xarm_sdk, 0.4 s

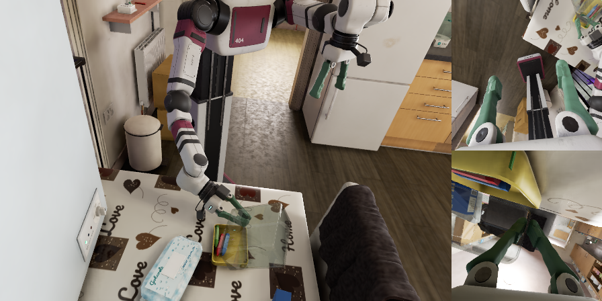R 560 -331 57, 83 42 -37, -48 88 -7, 2. L 527 -57 406, 0 0 -100, 0 -100 0, 100. Camera 942 -767 739, -60 52 -60, 60 80 9
right.set_servo_cartesian([559.7, -331.0, 56.7, -169.5, 67.9, -141.8])
right.set_gripper_position(17)
left.set_servo_cartesian([526.5, -57.4, 406.5, -179.9, 0.2, 0.0])
left.set_gripper_position(850)

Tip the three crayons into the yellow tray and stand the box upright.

right.set_servo_cartesian([536.8, -344.2, 61.8, -168.5, 50.3, -127.6])
right.set_gripper_position(4)
left.set_servo_cartesian([525.9, -57.2, 406.8, -179.9, 0.1, 0.0])
